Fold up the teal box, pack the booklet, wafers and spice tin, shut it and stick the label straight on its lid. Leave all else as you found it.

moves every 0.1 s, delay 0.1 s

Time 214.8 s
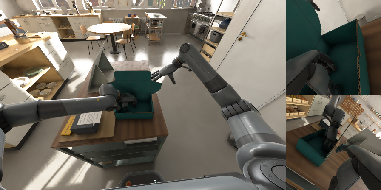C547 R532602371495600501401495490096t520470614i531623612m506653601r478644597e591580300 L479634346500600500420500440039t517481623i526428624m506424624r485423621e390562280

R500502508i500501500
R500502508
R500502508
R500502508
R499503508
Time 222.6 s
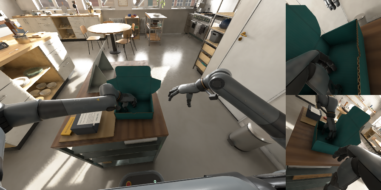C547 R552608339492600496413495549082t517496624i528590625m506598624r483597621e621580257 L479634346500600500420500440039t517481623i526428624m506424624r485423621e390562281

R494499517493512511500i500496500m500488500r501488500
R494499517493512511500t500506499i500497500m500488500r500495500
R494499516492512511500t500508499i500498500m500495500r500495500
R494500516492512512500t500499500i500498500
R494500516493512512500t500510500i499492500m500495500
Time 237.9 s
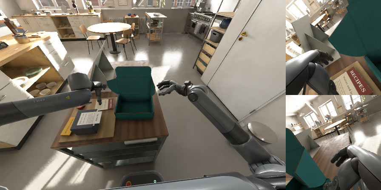C547 R527607361412547499499500600057t516510624i527583625m506584624r484583621e607603256 L434613354500600502518502402096t517518619i530390621m506388622r482389619e377551261

L502515499t500501499i500499500m500501500e501503503
L501520500t500500499m500499500
L500524499t500499501i500497499
L500526498
L500525497
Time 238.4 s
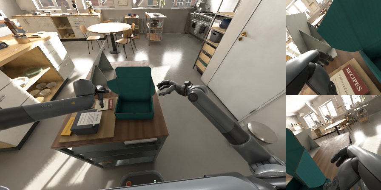C547 R527607361412547499499500600057t516510624i527583625m506584624r484583621e607603256 L435623353500600502517502402096t517519619i529390621m506389623r482389619e378555262

L499521497t500498500
L500514497
L500507499
hold
hold
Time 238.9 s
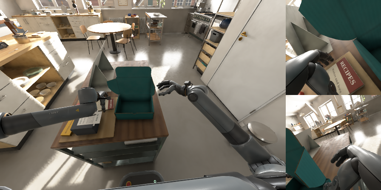C547 R527607361412547499499500600057t516510624i527583625m506584624r484583621e607603256 L435631353500600503517503402096t517517620i529390621m506389623r482389619e378559262

hold
L500500500
L500502500
L500504500
L500505500
L500505500
L500505499
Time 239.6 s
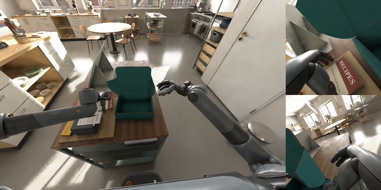C547 R527607361412547499499500600057t516510624i527583625m506584624r484583621e607603256 L435632353500600503517503402096t517517620i529390621m506389623r482389619e379560262

L500503499
L500501500
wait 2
Lt500496502i500504502m500505502r500504502
hold
Li500505502r500504502
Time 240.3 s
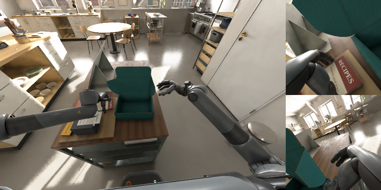C547 R527607361412547499499500600057t516510624i527583625m506584624r484583621e607603256 L435633353500600503517503402096t517515620i529392622m506390623r482391620e379560263

Lt500497501m500506501r500504501
Lt500497501i500502501r500505500
Lr500505500
Li499506501r500505500
Lt499496502i500503501m500504501r501505500
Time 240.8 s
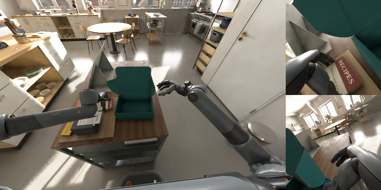C547 R527607361412547499499500600057t516510624i527583625m506584624r484583621e607603256 L435633353499600503517503402096t517512622i529396624m506393624r482398621e379560263

Lt499491502i499506500m500507501r500505500
Lt500489502r500505500
Lt500496501i500502500r500501500
Li500498500m500506500
hold
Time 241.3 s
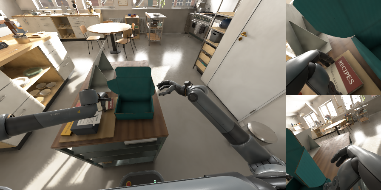C547 R527607361412547499499500600057t516510624i527583625m506584624r484583621e607603256 L435633353499600503517503402094t517509623i528400624m506396624r483402621e379560263

Lm500506500
Lm500506501
Lm500502501
Lt500492502i500504501m500502501r500502501
Lt500488502i500506501m500503500r500503501
Lt500485503i500507502m500505501
Lr500502500
hold
Lt500487502m500505500
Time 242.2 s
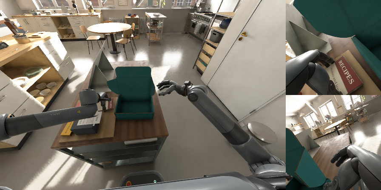C547 R527607361412547499499500600057t516510624i527583625m506584624r484583621e607603256 L435633353500600503517503402091t517508623i528400625m506400624r483401621e378560263

hold
L499502500
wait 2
L500498500
L500493500
L500489500r500503501
L500489500
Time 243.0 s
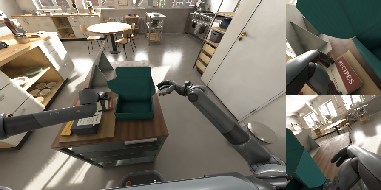C547 R527607361412547499499500600057t516510624i527583625m506584624r484583621e607603255 L435630352500600503517503402090t516507623i528400625m506400624r483403621e378559262

L500493500
L500497500
L500500500t500495500i500503499m500502500
Lt500506498i500495498m500502500r500500499
Lt500504498i500498498m500505500r500503499
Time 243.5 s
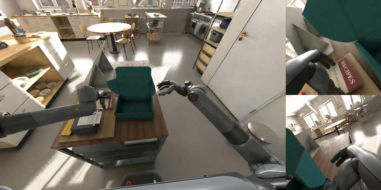C547 R527607361412547499499500600057t516510624i527583625m506584624r484583621e607603255 L435629353500600503517503402075t517497624i528405625m506406624r483405621e378558262

Lt500502499i500501499m500505500r500504500
Lt500496500i500504500m500505500r500505500
L500500500t500495500i499505500m500505500r500505500
Li499505500m500505500r500505500
Lt500496500i500505500m500505500r500505500
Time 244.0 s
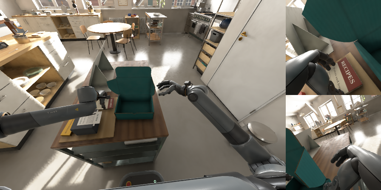C547 R527607361412547499499500600057t516510624i527583625m506584624r484583621e607603256 L435629353500600503517503402065t517494624i527410625m506414624r484411621e378558262

Lt500496500i500505500m500505500r500505500
Lt500496500i500505500m500505500r500505500
Lt500496500i500505500m500505500r500505500
Lt500496500i500505500m500505500r500505500
Lt500496500i500505500m500505500r500505500
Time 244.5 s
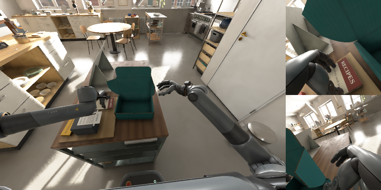C547 R527607361412547499499500600057t516510624i527583625m506584624r484583621e607603256 L435629353500600503517503402052t517488624i527418625m506421625r484419621e378558262

Lt500496500i500505500m500505500r500505500
Lt500496500i500505500m500505500r500505500
Lt500496500i500505500m500505500r500505500
Lt500496500i500505500m500505500r500505500
Lt500496500i500505500m500505500r500505500
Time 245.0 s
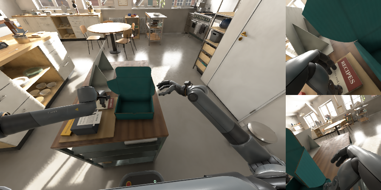C547 R527607361412547499499500600057t516510624i527583625m506584624r484583621e607603256 L435629353500600503517503402038t517482624i526426625m506429625r485427621e378558262

Lt500496500i500505500m500505500r500505500
Lt500496500i500505500m500505500r500505500
Lt500495500i500505500m500505500r500505500
Lt500495500i500505500m500505500r500505500
Lt500495500i500505500m500505500r500505500
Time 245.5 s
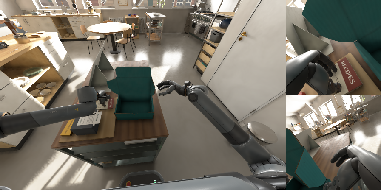C547 R527607361412547499499500600057t516510624i527583625m506584624r484583621e607603256 L435629353500600503517503402024t517476624i525433625m506437625r486435621e378558262

Lt500495500i500505500m500505500r500505500
Lt500495500i500505500m500505500r500505500
Lt500495500i500505500m500505500r500505500
Lt500495500i500505500m500505500r500505500
Lt500495500i499505500m500505500r500505500
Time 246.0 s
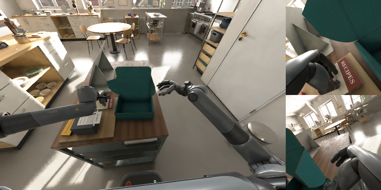C547 R527607361412547499499500600057t516510624i527583625m506584624r484583621e607603256 L435629353500600503517503402009t517469624i525441625m506445625r486442621e378558262

Lt500495500i499506500m500504500r500505500
Lt500498500i500502500m500498500r500500499
L499500505499502500500t500505500i501492500m500488500r499492499
L498500512497504500500t500512500i501486500m500483500r499486500
L498500517496505499500t500516500i502481500m500482500r498483501
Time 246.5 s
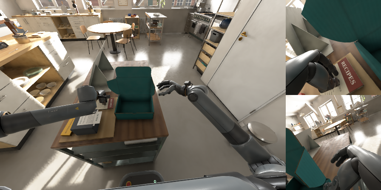C547 R527607361412547499499500600057t516510624i527583625m506584624r484583621e607603256 L434629355500600500514501401016t517470624i525438625m506437625r486438620e379558264

L498500518496505499500t500518500i502481500m500483500r498482501
L498500513t500518500i502481500m500482500r498481500
Lt500518500i502482500m500482500r499485501
L500500500500500500500t500518500i502483500m500481500r498483500
Lt500518499i501486500m500482500r499484499
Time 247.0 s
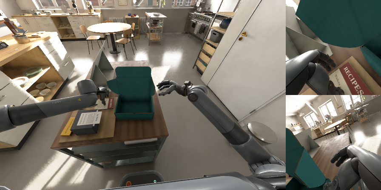C547 R527607361412547499499500600057t516510624i527583625m506584624r484583621e607603256 L434629360501600497510497401073t517498624i528408625m506409625r484411622e381558267

L500500500t500517496i502484497m500482498r498483498
Lt500518493i502484494m500483495r498483496
Lt500517492i501487493m500483492r498481493
Lt500516491i502483489m500486491r498483490
Lt500517488i502486489m500483487r498484489
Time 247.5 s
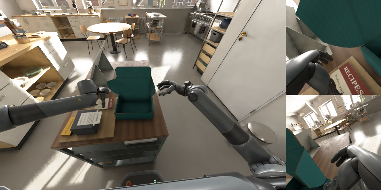C547 R527607361412547499499500600057t516510624i527583625m506584624r484583621e607603256 L434629360500600497510497401096t517525615i530384617m506381617r481382614e381558267

Li502486489
Lr499492493
Lt500502498
hold
Lt500499500i500501501m500501501r500500501
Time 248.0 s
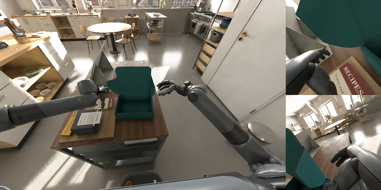C547 R527607361412547499499500600057t516510624i527583625m506584624r484583621e607603256 L434629360501600497510497401096t517537606i532370607m506369608r480370604e381558267

L500501500t500495503i499505504m500505504r500504504
L500504500m500505504
L500507500t500499500i500501500m500501500r500504504
L500508500t500495504i500503502m500501501
L500508499t500499501i500501502m500502502
L500507499t500496503i500502501m500501501r500501500
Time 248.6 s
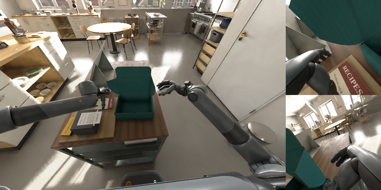C547 R527607361412547499499500600057t516510624i527583625m506584624r484583621e607603256 L434632360501600496510496401096t517531611i531375610m506373611r480374609e381560267

L500504500t500501499i500500501m500501501
hold
hold
hold
L501501495t500499503i499506504m500504503r500503503
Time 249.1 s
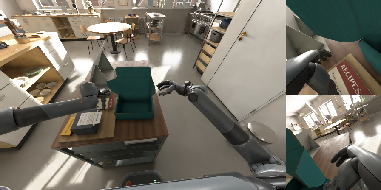C547 R527607361412547499499500600057t516510624i527583625m506584624r484583621e607603256 L434634360501600497510497401096t517531610i531376612m506375612r480375609e381560267

L501501491t500496505i499507505m500509507r500504504
L500503492t500495505i499507505m500505504r501505504
L500503496i499505504m500505504r501506504
L500503498t500498501m500503502r501506503
Lt500498500i500502501
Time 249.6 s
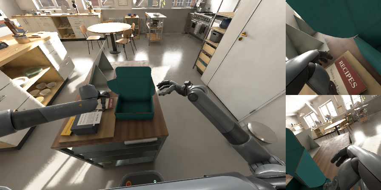C547 R527607361412547499499500600057t516510624i527583625m506584624r484583621e607603256 L434635357501600497510497401096t517526616i530384618m506383619r481383615e380561265

L500500500
Lr500500501
Lt500499500i500503502m500503502r500503502
L500499502t500497501i499506503m500505503r500504503
L500499504t500495502i499506503m500505503r500505503
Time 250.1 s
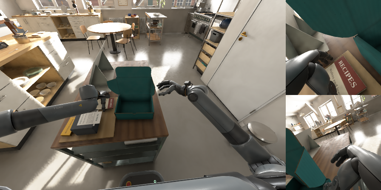C547 R527607361412547499499500600057t516510624i527583625m506584624r484583621e607603256 L434635357501600497510497401096t517523617i530388620m506387621r481387617e380561266

L499499505i499506503m500505503r500504503
L500499505t499502499m500505502r500505503
L500498504i500504502m500505502r501505502
Li500503502m500505501r501506501
L500499502i500503501m500504500r500505500
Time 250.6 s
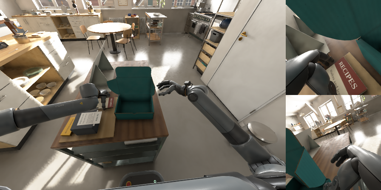C547 R527607361412547499499500600057t516510624i527583625m506584624r484583621e607603256 L434634359501600497510497401096t517523617i529395624m506394625r482395621e381561267

L500499502i500503501m500505500r500504500
Li500504500m500505500r500504500
Li500503500m500505500r500504500
Li500502499m500505500r500504500
Li500499498m500505500r500504500
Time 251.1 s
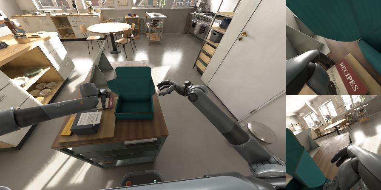C547 R527607361412547499499500600057t516510624i527583625m506584624r484583621e607603256 L434634360501600497510497401096t517523617i528405627m506402625r483402621e381561267

Li501493498m500505500r500505500
Li501493498m500505500r500505500
Lm500505500r500505500
Lt500498501i500502500m500501500r500502500
Lt500494503i500506501m500501500
Lt500489504i499508501m500503500
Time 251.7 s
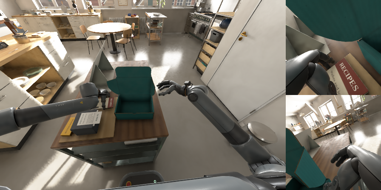C547 R527607361412547499499500600057t516510624i527583625m506584624r484583621e607603255 L434634360501600497510497401096t517523617i528400625m506406625r483408621e381561267

Lt500489504i500506501m500504500
Lt500490503i500507501m500508500r500503500
Lt500492502i500506500m500507500r500502500
Lt500492502m500508500r500503500
hold
hold
